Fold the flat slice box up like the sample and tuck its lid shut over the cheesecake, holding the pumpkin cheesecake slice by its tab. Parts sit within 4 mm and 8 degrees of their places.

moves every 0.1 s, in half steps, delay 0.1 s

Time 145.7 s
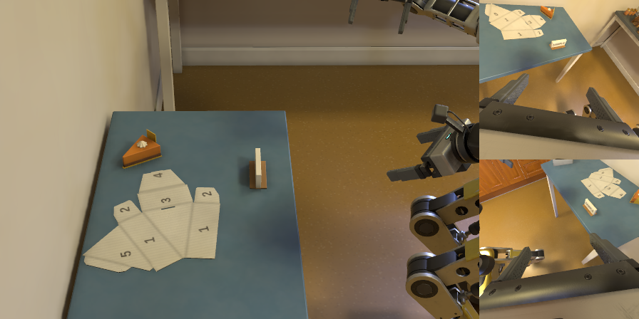C540 R585700619475566429404493527110e630717695 L583709506444563554561487578110e675708460

hold
R500496500 L500496500
R500484500e500484500 L500484500e500484500
R500468500e500468500 L500470500e500468500
R500456500e500456500 L500456500e500456500
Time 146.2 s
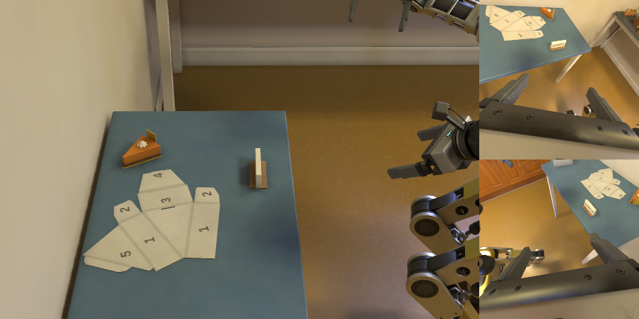C540 R585698619475566429404493527110e630716695 L583706506444563554561487578110e674707460

R500448500e497452497 L500448500e495456498
R500448500e497450497 L500448500e495456498
R500450500e500452500 L500452500e500454500
R500458500e500458500 L500456500e503456501
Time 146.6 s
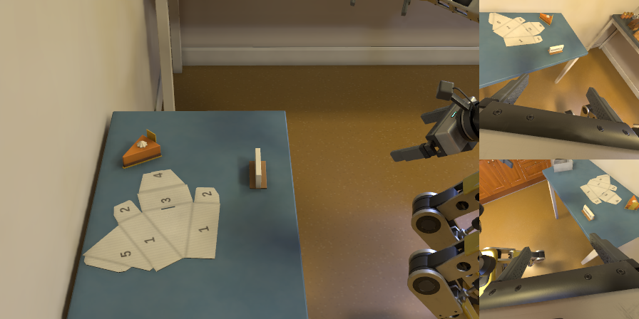C540 R585687619475566429404493527110e629706695 L583696506444563554561487578110e674698460

R500464500e500464500 L500462500e500462500
R500464500e501462502 L500464500e500462500
R500460500e501458502 L500460500e500458500
R500458500e500458500 L500458500e503456501
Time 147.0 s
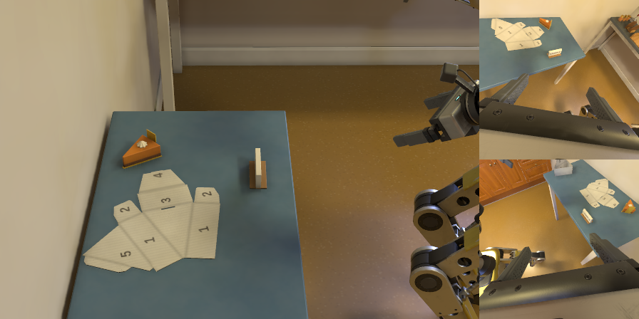C540 R585679619475566429404493527110e630697695 L583687506444563554561487578110e674689460

R500464500e500464500 L500464500e503460501
R500476500e503472503 L500476500e505466502
hold
hold
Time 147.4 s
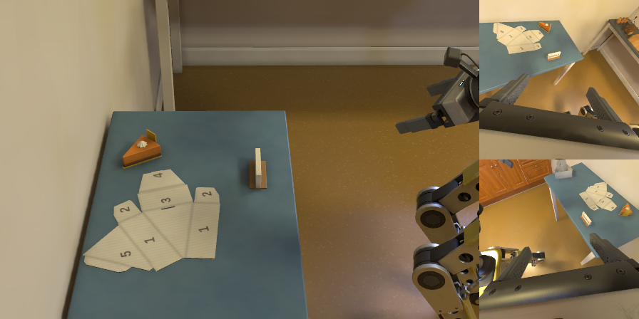C540 R585672619475566429404493527110e630689695 L583680506444563554561487578110e674680460

hold
hold
hold
B501500501
B507500509
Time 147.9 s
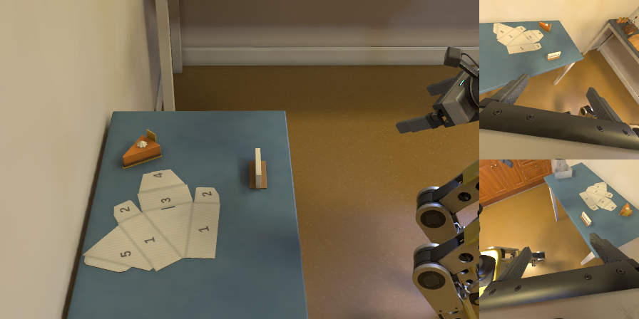C540 R585672619475566429404493527110e630689695 L583681506444563554561487578110e675680460

B518500521
R497500499 L497500499 B531501535
B542502547
B550503557
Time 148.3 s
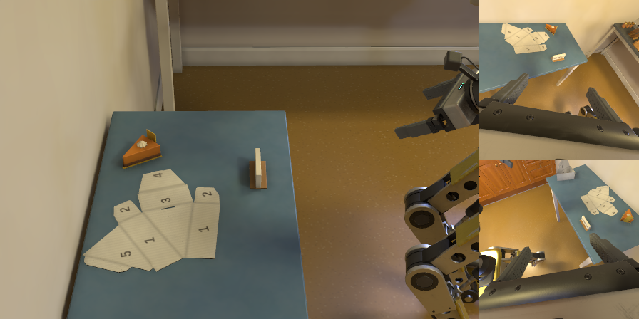C540 R574672614480566427402492520110e617689694 L580680501440563550555487583110e675680462

R498500496 L499500498 B557503566
B562504572
L499502498 B565504576
B566505577
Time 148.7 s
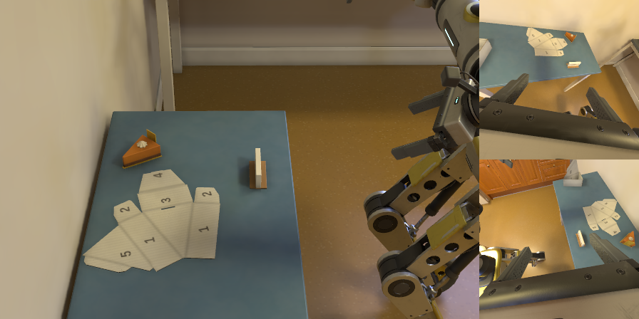C540 R545672596495566425400493501110e574689684 L573680487432563537537487592110e674680467

L502500499 B565505576
B562504572
R500500500 B557503566
B550503557
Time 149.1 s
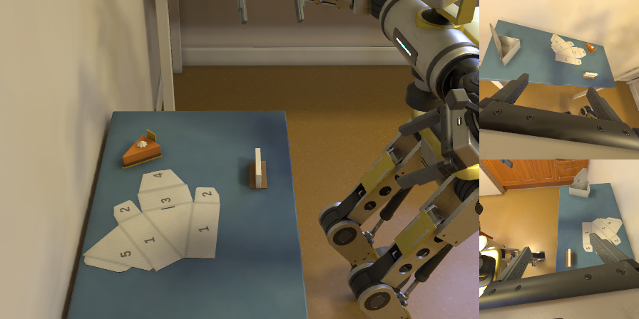C540 R518672570511566426403493479110e526689662 L569680470425563521516487598110e673680473

B541502547
L500500500 B530501536
B519501523
hold
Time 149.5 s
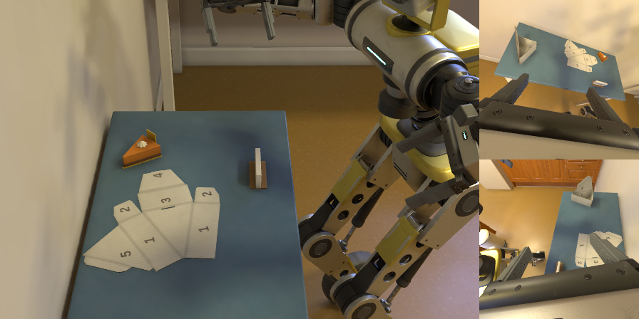C540 R505672552521566428406493466110e498689642 L569681460423563511504487599110e671680476

R502498504 L501500502
hold
hold
hold
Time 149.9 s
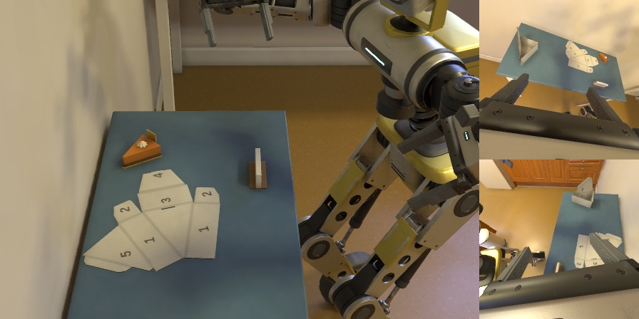C540 R505672552521566428406493466110e496689640 L569680459423563511503487599110e670680476

hold
hold
R474530485507502501495 L460514509497510499489
R450560470516504502491 L421530515495522498478
R435578461521504502500 L399540518494526496500
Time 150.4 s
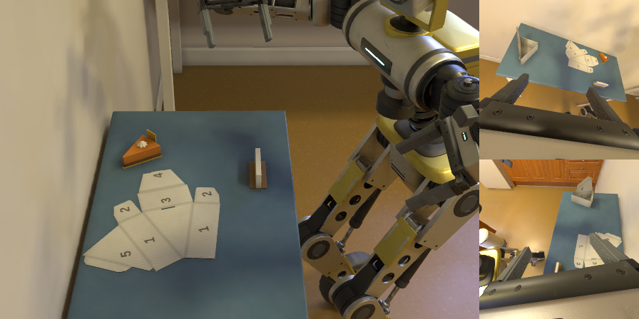C540 R503674551521567429406493466106e495689639 L566681460423563512505488599105e669679474

R437578462519504503495 L401540519495526498488
R441578465517506503500 L402538521495526498500
R441580465516506502496 L401540519495526498489
R442584467516504502500 L401542519495526498500
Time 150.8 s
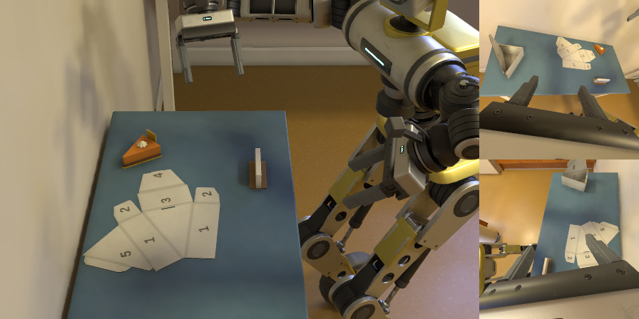C540 R490690542518577438405496468096e494692632 L545690464429566524525491596076e651680458

R447586469514504502496 L404542520496524500488
R450588472512504503500 L404544520496524500500
R453590473512504503497 L404546520496524500489
R456592476512504503500 L404546520496524500500e390538488
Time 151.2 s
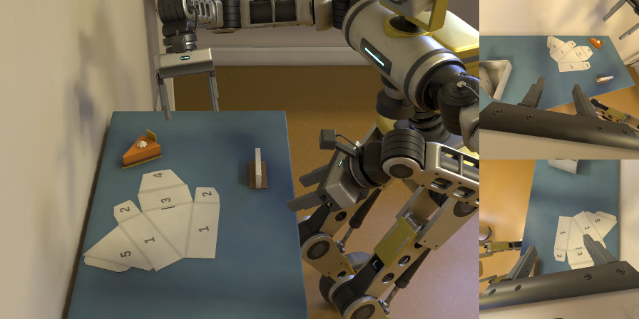C540 R478709536515583447404498471088e494696625 L524699468435568535542494590053e627689447

R461592476510504502497 L408548519496522500488e398530497
R467596480510504502500 L410550518495522502500
R470598482510504502500 L410554518496522502488
R474596485508502503500 L411560517499520503500
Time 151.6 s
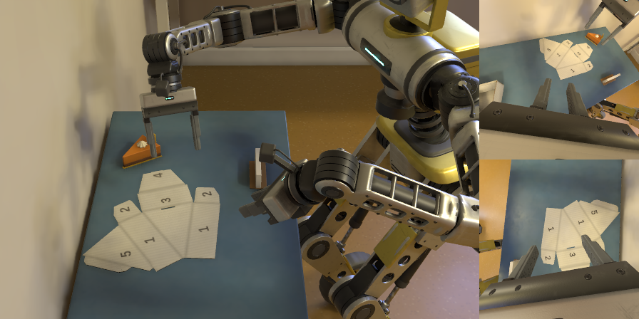C540 R469729531513588453404500473082e495701618 L504709473442569543557497582030e604697446

R480592489507502501500 L416564517499520503491
R489580494507502501500 L421570515497518503500
R494562496 L428574514498518505492
R497536499501502502500 L438580512500518504500
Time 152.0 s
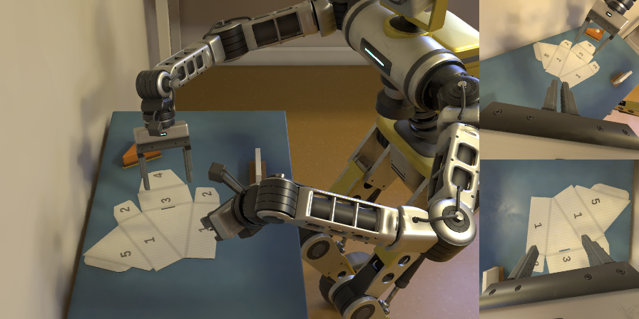C540 R465748528511590458403500474082e497707612 L486723476449569551569498572008e584703451

L449584509500518504500
L467578506500514504500
L486564502499510503500
L495536498
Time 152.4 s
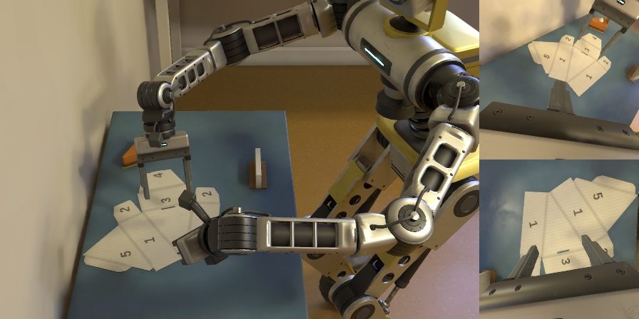C540 R465753528510591459403500475082e497709612 L475740479454567558578500562000e572710460

hold
hold
hold
hold
R497536499
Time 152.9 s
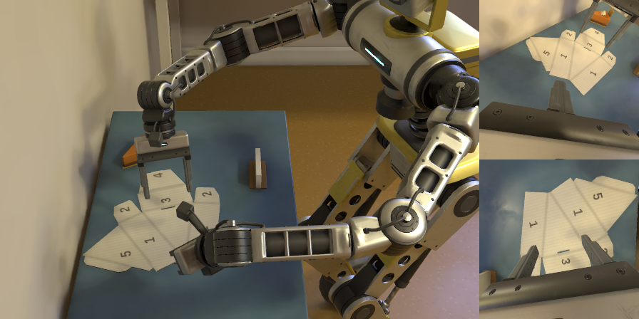C540 R465753528510591459403500475082e497709612 L475745479455567558579501561000e570711461

R497568499
R500570500
R499544498
R499528498500500500500
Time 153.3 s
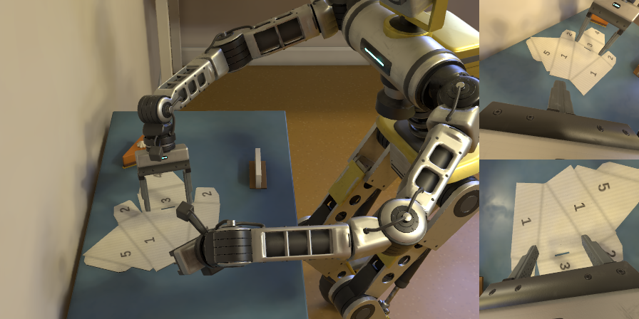C540 R464763528510591459403500475082e499713611 L475745479454567558579501561000e570711461

R502520499 L500502500
R517510495 L500512500
R536506486 L500522500
R545506482 L500526500
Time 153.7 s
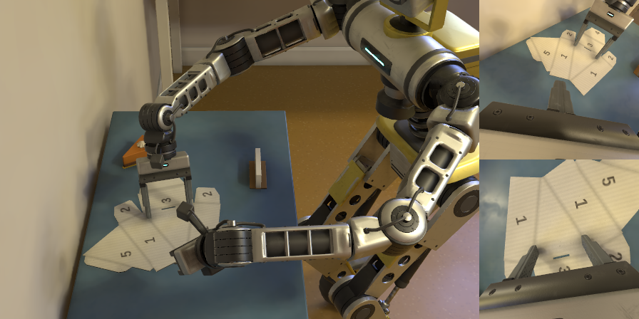C540 R465767527510590459403500475082e499715610 L475745479454567558579501561000e570711461

R547506482 L498524501
R546506480 L498522501500502500500
R546506480 L500520500
R548506479 L502518499
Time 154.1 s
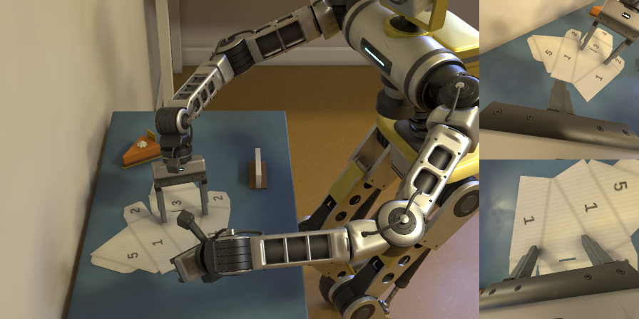C540 R474767524510591459403500475082e500717611 L475750479455567558580501560000e570713462

R545508482 L500514500
R529516487 L500514500
R513524494 L500512500
R505526498 L499508498
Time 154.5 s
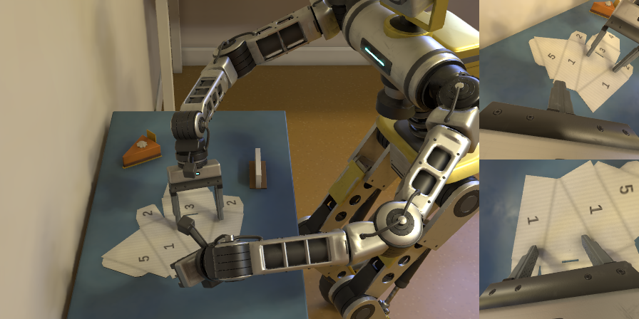C540 R482767520510590459403500475082e500718611 L475754479455567559580501560000e570715463

hold
L497504499
hold
hold
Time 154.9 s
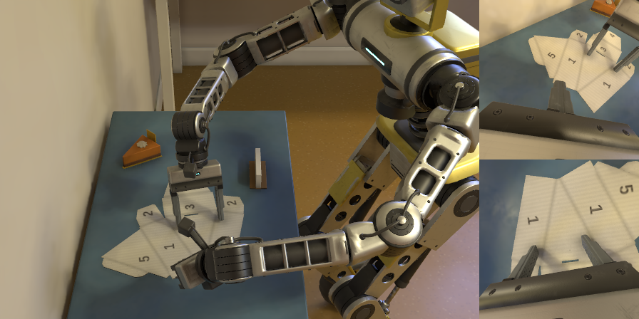C540 R482767520510590458403500475082e501718611 L475755479455567559580501560000e570715463

hold
hold
L498502496
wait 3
R505520498 L488506503500502500500
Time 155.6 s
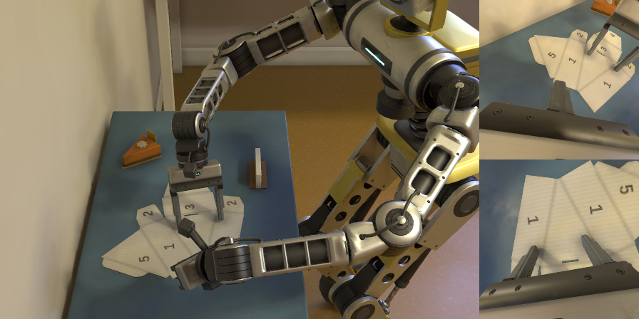C540 R482767520510590458403500475082e500718611 L475755479455567559580501560000e569715463

R505512498 L478512505500504500500
R505506498 L475514507502506499500
R505500498 L476510506500506500500
R504492498 L477510508500506500500
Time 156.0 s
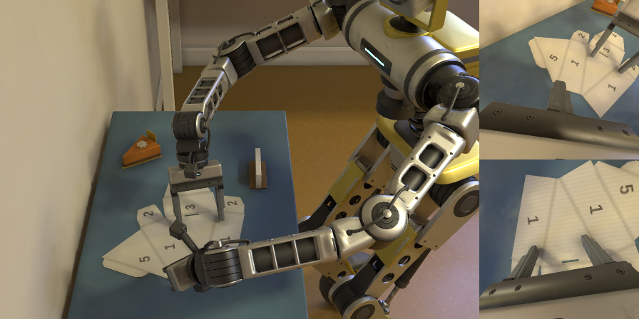C540 R482767520510591459403500475082e500718611 L471757480457567560582501558000e564714467

R500486500 L476510506500508500500
R498482501 L476510506500508500500
R498486501 L484512507e441464563
R500490500 L496514506e469484538
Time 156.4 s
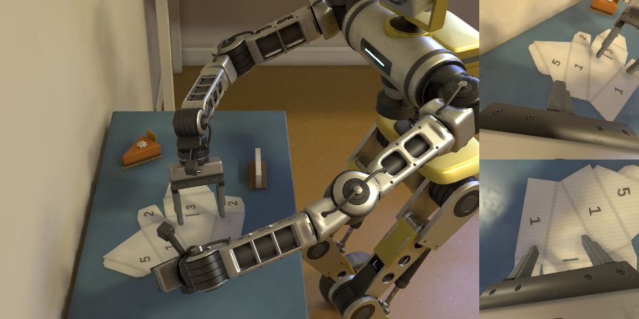C540 R483764520510591459403500475082e500717611 L466759482460567563585501553000e552709478

L502512499
R499498498
hold
R500500500 L500500500
